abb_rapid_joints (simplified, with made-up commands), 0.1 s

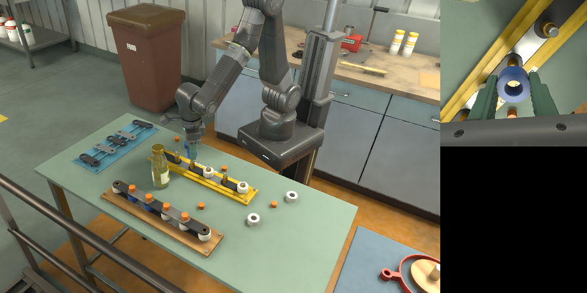R joints -5 31 100 0 49 32, 480 -26 952, 0 0 -100, -45 -89 0, 34. Torso joints 478. Base. Camera 1015 736 1689, -52 -60 -61, -77 64 3
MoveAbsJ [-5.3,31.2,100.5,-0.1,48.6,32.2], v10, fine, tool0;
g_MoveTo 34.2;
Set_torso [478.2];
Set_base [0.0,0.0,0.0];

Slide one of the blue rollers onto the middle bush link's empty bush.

MoveAbsJ [-5.3,31.8,100.7,-0.1,47.7,32.2], v30, fine, tool0;
g_MoveTo 0.0;
Set_base [-0.1,0.1,0.0];
